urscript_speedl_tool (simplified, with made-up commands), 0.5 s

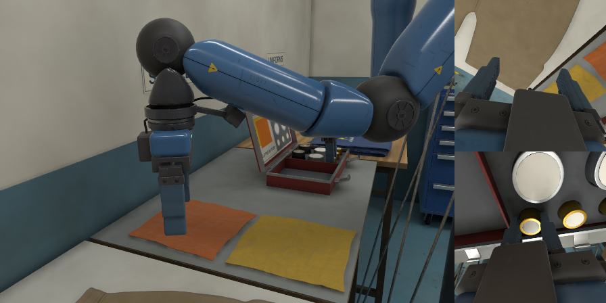R 371 400 1245, 8 100 -3, 44 0 90, 33. L -78 224 474, 0 100 0, -6 0 100, 94. Base. Camera 457, -1 28 96, 100 3 0

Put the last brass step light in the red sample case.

right: speedl(in_tool([0.000, 0.000, 0.002, 0.00, 0.00, 0.00]), a=5)
right: rq_move(125)
left: speedl(in_tool([0.000, 0.000, 0.000, 0.00, 0.00, 0.00]), a=5)
left: rq_move(0)
set_base([0.000, 0.000, 0.000])
